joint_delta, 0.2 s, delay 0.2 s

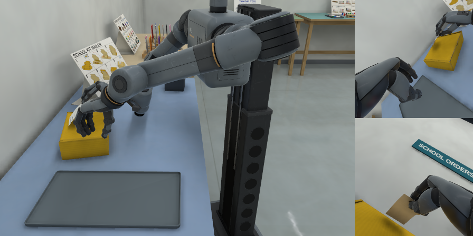R joints 31 40 -73 106 -62 -75 106, 555 -32 1015, 88 0 -47, 47 2 88, 0, tips 17 39 123, 24 51 124, 6 51 125, -13 47 120. L joints 52 108 -66 133 89 -23 8, 511 273 1046, 11 -9 -99, -80 59 -14, 30, tips 17 -23 124, 26 -70 125, 6 -70 125, -15 -71 121. Torso joints 712. Base. Camera 467 1082 1470, -21 -87 -44, -97 24 0

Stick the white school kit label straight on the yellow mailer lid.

R492500495468480505530500t501512496i499491496m500496498r500500500 L500500500500500500500499t500500500i500500500m500500500r500500500 B500500500
